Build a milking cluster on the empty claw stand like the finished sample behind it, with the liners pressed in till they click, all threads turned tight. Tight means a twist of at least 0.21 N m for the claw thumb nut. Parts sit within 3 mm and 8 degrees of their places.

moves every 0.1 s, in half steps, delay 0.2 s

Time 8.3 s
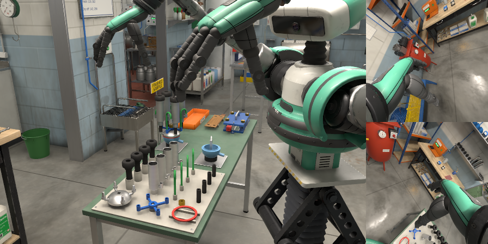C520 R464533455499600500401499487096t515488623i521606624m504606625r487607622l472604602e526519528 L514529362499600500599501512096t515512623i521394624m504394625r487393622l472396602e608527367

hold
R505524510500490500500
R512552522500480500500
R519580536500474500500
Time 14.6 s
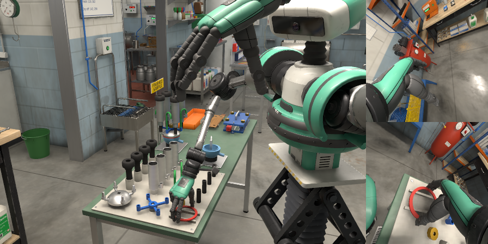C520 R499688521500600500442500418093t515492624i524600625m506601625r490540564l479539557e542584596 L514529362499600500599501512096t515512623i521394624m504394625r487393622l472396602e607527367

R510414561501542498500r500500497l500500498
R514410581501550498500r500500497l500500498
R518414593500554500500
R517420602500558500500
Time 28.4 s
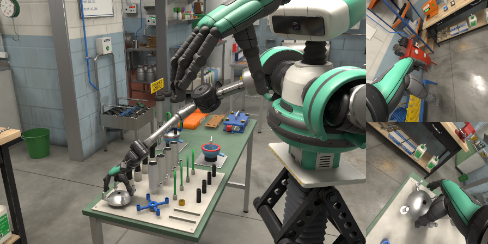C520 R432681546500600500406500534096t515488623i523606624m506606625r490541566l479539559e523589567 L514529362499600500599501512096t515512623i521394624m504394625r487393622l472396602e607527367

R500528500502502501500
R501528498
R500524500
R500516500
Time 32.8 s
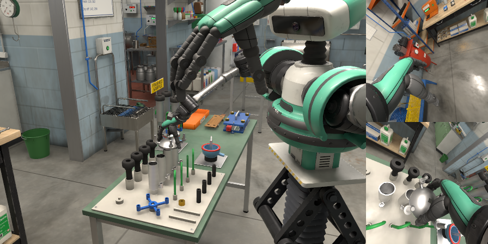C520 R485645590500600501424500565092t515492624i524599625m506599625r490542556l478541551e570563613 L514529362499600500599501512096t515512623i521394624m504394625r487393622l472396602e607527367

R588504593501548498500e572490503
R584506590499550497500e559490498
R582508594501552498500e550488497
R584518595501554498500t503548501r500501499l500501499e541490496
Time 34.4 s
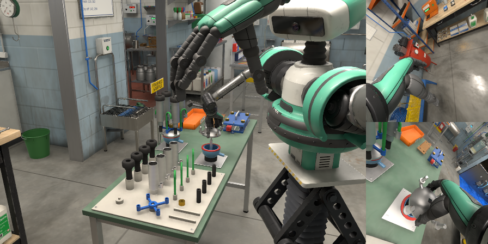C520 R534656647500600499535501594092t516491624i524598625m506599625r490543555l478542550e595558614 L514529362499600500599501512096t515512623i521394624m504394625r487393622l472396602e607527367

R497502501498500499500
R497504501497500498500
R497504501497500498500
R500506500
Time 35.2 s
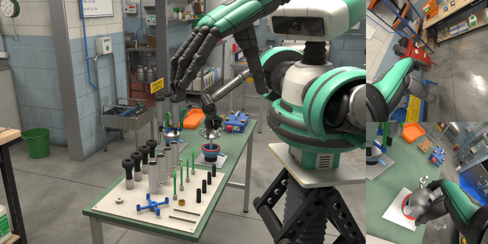C520 R534658647502600497535502594092t516491624i524598625m506599625r490543555l478542550e592559615 L514529362499600500599501512096t515512623i521394624m504394625r487393622l472396602e607527367

R500510500
R500510500
R500508500t501548501
R501508498
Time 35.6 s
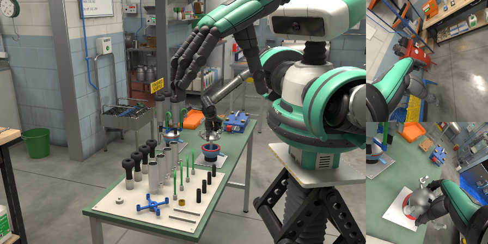C520 R534661647501600497535502594092t516491624i524598625m506599625r490543555l478542550e591559615 L514529362499600500599501512096t515512623i521394624m504394625r487393622l472396602e607527367

R501508498
R500508500
R500508500
R500510500
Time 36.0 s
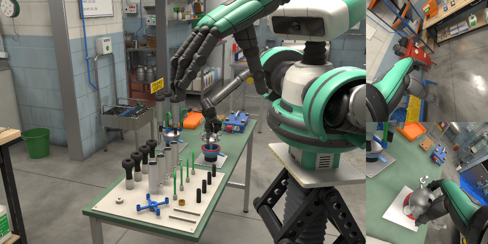C520 R534663647502600497535502594092t515491624i524598625m506599625r490543555l478542550e589560615 L514529362499600500599501512096t515512623i521394624m504394625r487393622l472396602e607527367

R500510500
R500508500
R500510500
R500510500
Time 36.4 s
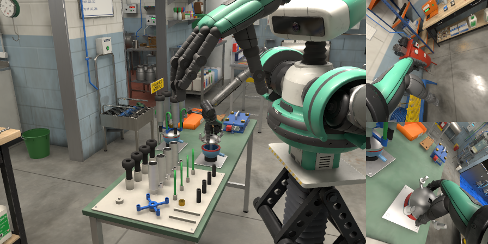C520 R534666647502600497535502594092t515491624i524598625m506599625r490543555l478542550e588560615 L514529362499600500599501512096t515512623i521394624m504394625r487393622l472396602e607527367

R500510500
R498508499
R500508500
R500508500
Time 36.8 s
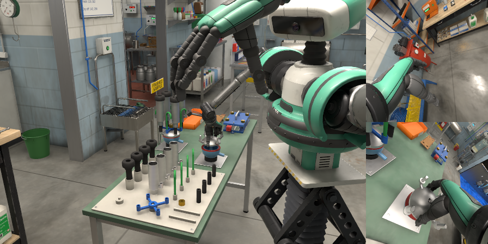C520 R534668647502600497535502594092t515491624i524598625m506599625r490543555l478542550e586561615 L514529362499600500599501512096t515512623i521394624m504394625r487393622l472396602e607527367

R500510500
R500510500
R500510500
R500508500
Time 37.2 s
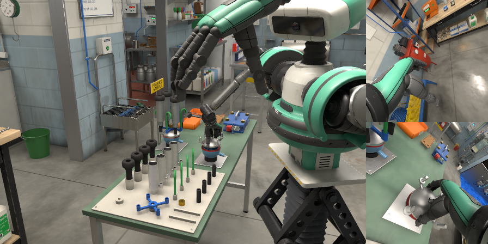C520 R534671647502600497535502594092t515491624i524598625m506599625r490543555l478542550e584561615 L514529362499600500599501512096t515512623i521394624m504394625r487393622l472396602e607527367

R500508500
R500508500t503547501i497474501
R500510500
R500508500
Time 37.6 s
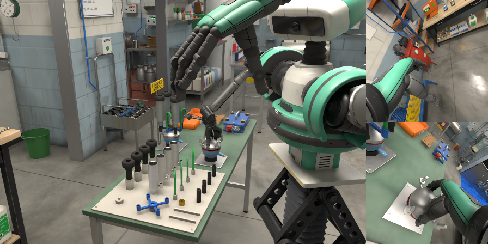C520 R534673647501600497535502594092t515491624i524598625m506599625r490543555l478542550e582562615 L514529362499600500599501512096t515512623i521394624m504394625r487393622l472396602e607527367

hold
hold
hold
Rt501536503i498481502m501483500
Rt500512502i499494501m500494500
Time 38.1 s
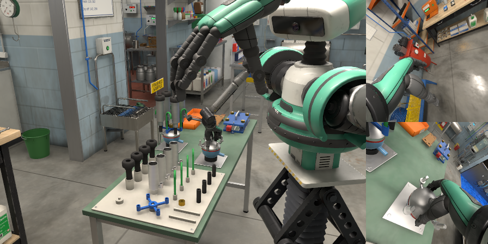C520 R534674647502600497535502594092t515491624i523598625m506599625r490543555l478542550e581563615 L514529362499600500599501512096t515512623i521394624m504394625r487393622l472396602e607527367

R498496499t500499500i500501500m500501500
R498490499t500499500i500501500m500501500
R501478498t500499500i500502500m500502500
R501462498t500498499i500502500m500502500
R498440496i500504499m500505500r500500501l500500501e548492503
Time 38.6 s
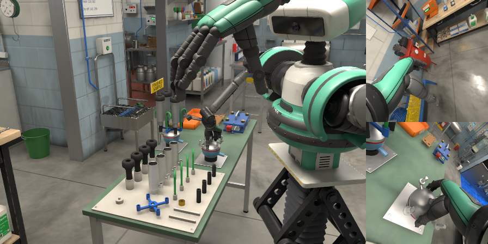C520 R534673647502600497535502594096t515489624i523601625m505601625r490543555l478542550e581562615 L514529362499600500599501512096t515512623i521394624m504394625r487393622l472396602e607527367

R493424488i500505499r500499504l500498504
R476424460m501503500r500497505l501497504
R459434431502500501500i500501500r500498506l501499503
R442460405r500500504
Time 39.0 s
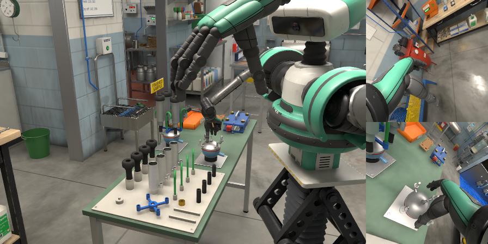C520 R533660646501600498535502594096t515487623i523606624m505606626r490542558l478540553e590560615 L514529362499600500599501512096t515512623i521394624m504394625r487393622l472396602e607527367

R434486393r500500504l500500502
R430500388500500500500r500500502
R431504389r500500502l500500502
R433504390502500501500r500500502
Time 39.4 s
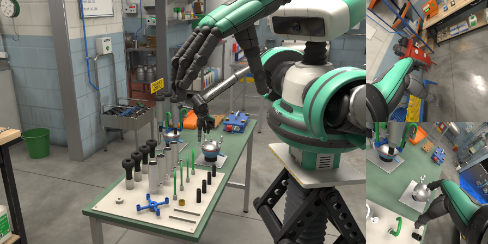C520 R521653626501600499535501594096t515487622i523606624m506606626r490540564l478540556e586560615 L514529362499600500599501512096t515512623i521394624m504394625r487393622l472396602e607527367

R433504390l501500502
R433504390e397514471
R432504392
R431502393l500500501
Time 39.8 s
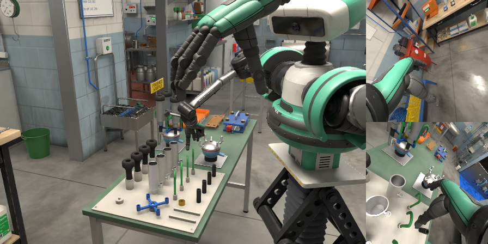C520 R507654603500600500535500594096t515487622i523606624m506606626r490540566l479540558e567565613 L514529362499600500599501512096t515512623i521394624m504394625r487393622l472396602e607527367

R433506390
R433508390500500500500
R434510388
R437514388
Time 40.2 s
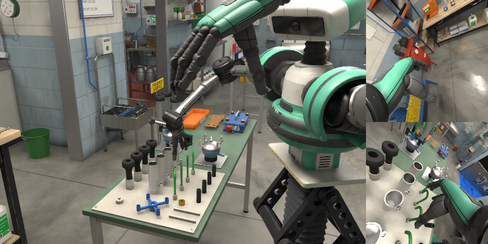C520 R493655580500600500535500594096t515487622i523606624m506606626r490540566l478540559e545568603 L514529362499600500599501512096t515512623i521394624m504394625r487393622l472396602e607527367

R439520389499498502500
R444532392
R451546395
R456562402
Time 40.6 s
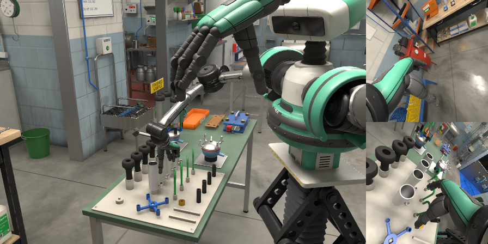C520 R480658556501600500535500594096t515487622i523606624m506606626r490540566l478540559e528573585 L514529362499600500599501512096t515512623i521394624m504394625r487393622l472396602e607527367

R461574413
R470576435501498503500
R478566457
R486540481
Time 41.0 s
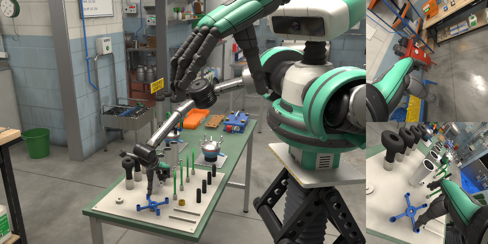C520 R471672536501600500535500594096t515487622i523606624m506606626r490540566l478540559e519583562 L514529362499600500599501512096t515512623i521394624m504394625r487393622l472396602e607527367

hold
hold
hold
R500500500
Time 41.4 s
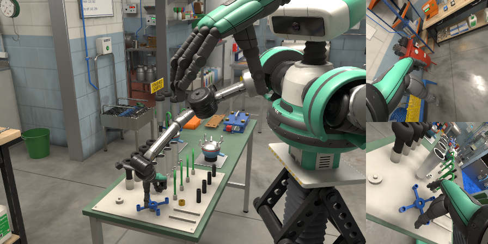C520 R468679532500600500534500594096t515487622i523606624m506606626r490540566l478540559e518589551 L514529362499600500599501512096t515512623i521394624m504394625r487393622l472396602e607527367

hold
R500506500t500510502i500492501m500495500
R499516502500502500500t500515502i500486501m500489500
R498524503t500514502i500486501m500489500
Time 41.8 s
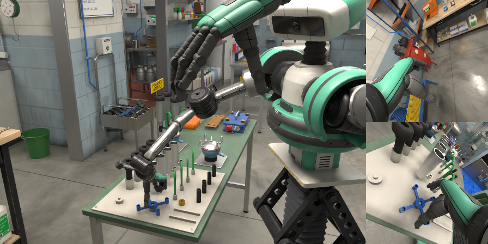C520 R468679532500600500534500594096t515487623i523606624m506606626r490540566l478540559e518589551 L514529362499600500599501512096t515512623i521394624m504394625r487393622l472396602e607527367

R499528502i500488500m500489500
R500526500i500488500m500489500
R500520500t499502498i500489500m500488500
R500512500t500506499i500496500m500488500
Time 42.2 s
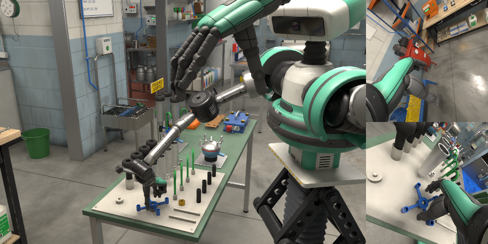C520 R468685533500600500535500594070t516504626i523587626m506591626r490540566l478540559e519592548 L514529362499600500599501512096t515512623i521394624m504394625r487393622l472396602e607527367

Rt500508500i500495500m500495500
R500500500t500510500m500495500
Rt500503500m500497499
Rt501513498i500491499m500490498r500500498l501500498
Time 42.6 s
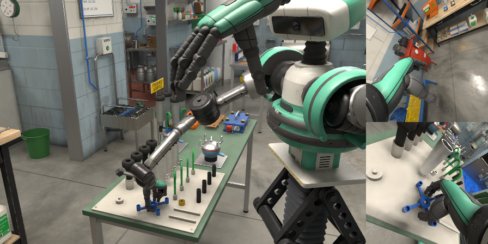C520 R468687533500600500535500594053t515511625i523578626m506580626r490540566l478540559e520594545 L514529362499600500599501512096t515512623i521394624m504394625r487393622l472396602e607527367

Rt500502500i501500500m500499500r500499500l500499500
Rt500504500i500497500m500496501r500500501
Rt499503500i500496500m500497501r500500501l500500501
Rm500495500
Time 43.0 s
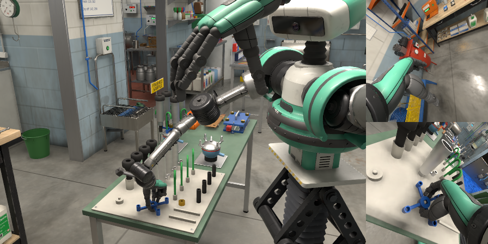C520 R468687533500600500535500594040t516519624i524573625m506574625r490540566l479539559e520593545 L514529362499600500599501512096t515512623i521394624m504394625r487393622l472396602e607527367

Rt500504500i500495500m500494500
Rt500499500i500498500m500495500
Rt501512498i499495499m500495498r500500499l500500499
Rt502526493i499489497m500490495r500500497l501500497
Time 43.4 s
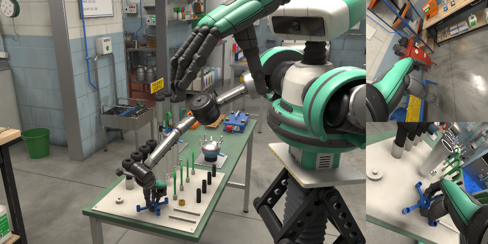C520 R468687533500600500535500594033t515521624i524569626m506569626r490540566l479539559e520593545 L514529362499600500599501512096t515512623i521394624m504394625r487393622l472396602e607527367

Rt503536487i498484495m499485493
R500486500t503533488r500500497l501501497
R502458501500502500500t504534488i498482494m499482493r500500497
R507428504500506500500r500500497l500500498
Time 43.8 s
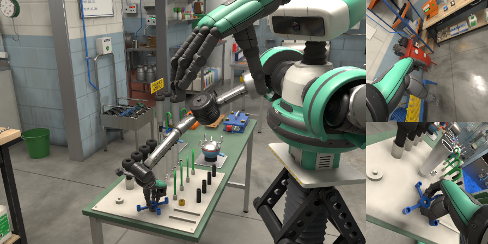C520 R468687533500600500535500594028t515525624i523568625m506568625r490540564l479539557e520593545 L514529362499600500599501512096t515512623i521394624m504394625r487393622l472396602e607527367

R518406512500510500500r500500497l500500498
R539400528500516500500
R563406546499520497500r500501497l500501498
R576422566499522497500
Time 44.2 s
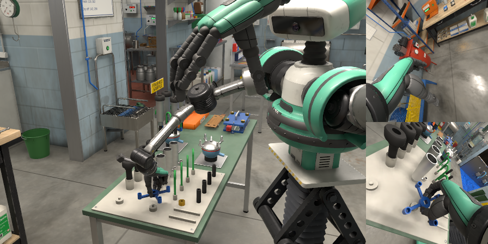C520 R471671534499600500539500592028t515524624i523567625m507568625r490540560l479540554e518586556 L514529362499600500599501512096t515512623i521394624m504394625r487393622l472396602e607527367

R582442584499522497500
R582460598501522498500t504534487r500501499l500501499
R577472609501520498500
R569480614499518497500
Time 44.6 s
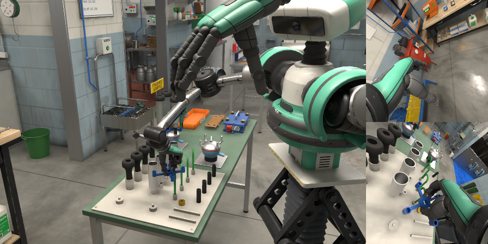C520 R486656549500600500553501585028t515524624i524567625m507568625r490541558l478541552e524576579 L514529362499600500599501512096t515512623i521394624m504394625r487393622l472396602e607527367

R564486618499516497500r499501499
R562490618501516498500
R560492620501516498500
R558494621501514498500
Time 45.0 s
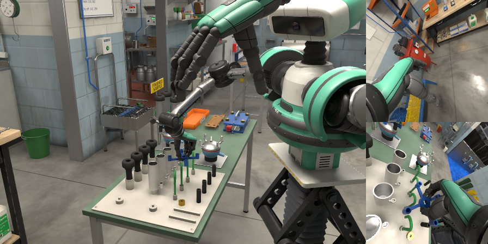C520 R500652573500600499563501578028t515524624i524567625m507568625r490542557l478542551e541571599 L514529362499600500599501512096t515512623i521394624m504394625r487393622l472396602e607527367

R558496621501514498500
R558496621501516498500
R556496620501518498500
R555496621500518500500
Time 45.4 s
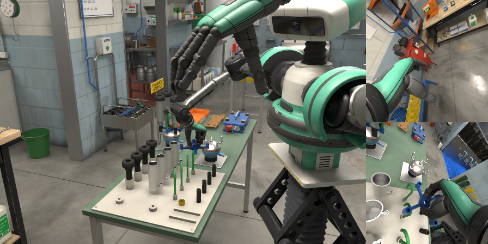C520 R513651598500600500571500570028t515524624i524567625m507568625r490542556l478542551e560566610 L514529362499600500599501512096t515512623i521394624m504394625r487393622l472396602e607527367

R555498621500518500500
R553502620502522501500
R552504619503524499500
R546510609501524498500
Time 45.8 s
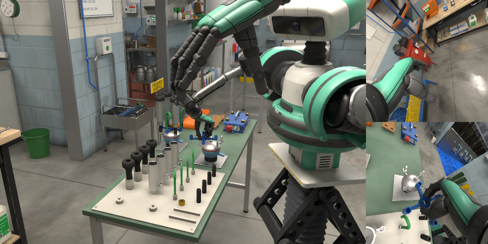C520 R524651624500600499580500560028t515524624i524567625m507568625r490542556l478542551e575562614 L514529362499600500599501512096t515512623i521394624m504394625r487393622l472396602e607527367

R538514592501524498500
R526514562502518501500
R513508528502510501500
R504502505
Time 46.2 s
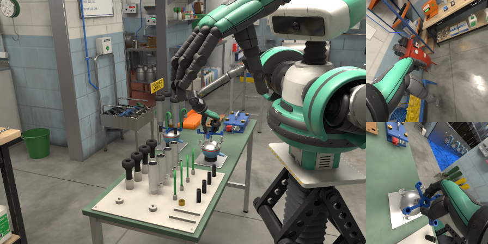C520 R533654645501600499589499545028t515524624i524567625m507568625r490542556l478542551e579561615 L514529362499600500599501512096t515512623i521394624m504394625r487393622l472396602e607527367

hold
hold
hold
hold
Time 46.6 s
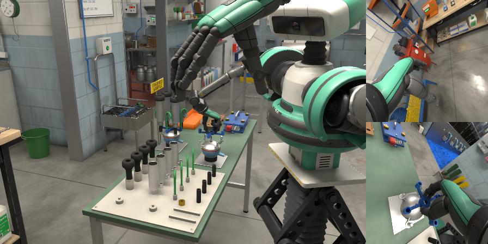C520 R534654647501600500590500543028t515524624i524567625m507568625r490542556l478542551e578561615 L514529362499600500599501512096t515512623i521394624m504394625r487393622l472396602e607527367

R500502500
R500504500503502499500
R500504500503504499500
R500504500503506499500
R500504500
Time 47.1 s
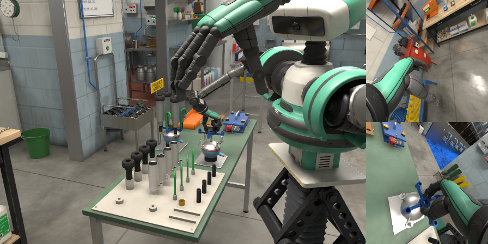C520 R534655647501600500590499543028t515524624i524567625m507568625r490542556l478542551e578561615 L514529362499600500599501512096t515512623i521394624m504394625r487393622l472396602e607527367

R500506500503504499500
R500508500
R500508500
R500510500
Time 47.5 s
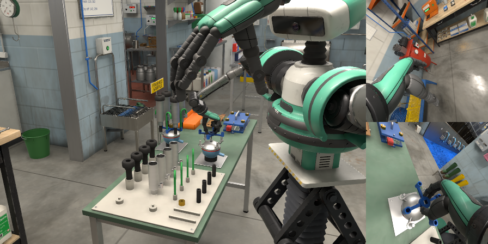C520 R534656647501600502592498540028t515524624i524567625m507568625r490542556l478542551e577562615 L514529362499600500599501512096t515512623i521394624m504394625r487393622l472396602e607527367

R500510500
R500510500
R500510500
R500510500
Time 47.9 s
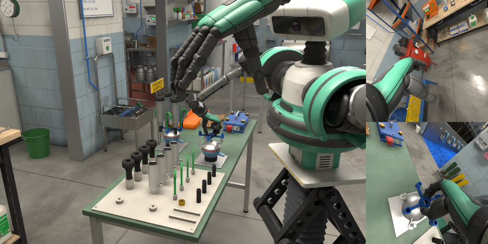C520 R534658647501600502592498539028t515524624i524567625m507568625r490542556l478542551e575562614 L514529362499600500599501512096t515512623i521394624m504394625r487393622l472396602e607527367

R500510500
R500510500
R500510500
R500510500
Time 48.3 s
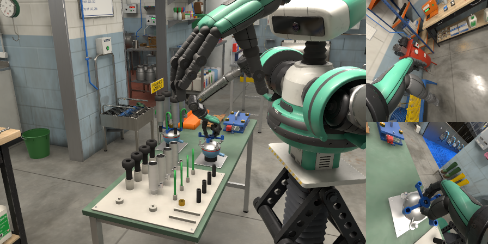C520 R534660647501600502592498539028t515524624i524567625m507568625r490542556l478542551e574563614 L514529362499600500599501512096t515512623i521394624m504394625r487393622l472396602e607527367

R500510500
R500510500
R500510500
R500510500
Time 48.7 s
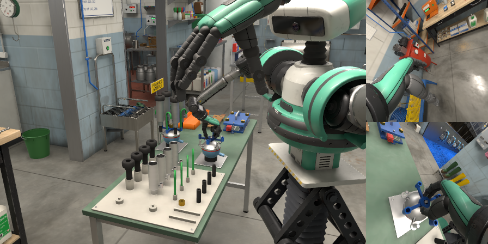C520 R534663647501600502592498539028t515524624i524567625m507568625r490542556l478542551e573564614 L514529362499600500599501512096t515512623i521394624m504394625r487393622l472396602e607527367

R500512500
hold
hold
hold
